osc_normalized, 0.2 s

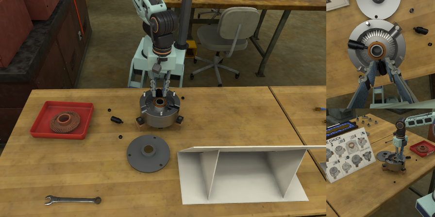R 434 90 993, 0 0 -100, 23 -97 0, 28. Base. Camera 1079 175 1583, -68 -7 -73, -16 99 6

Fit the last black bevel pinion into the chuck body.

[0.007, -0.013, 0.214, 0.003, -0.002, 0.041, 0.51, 0.000, 0.000, 0.000]
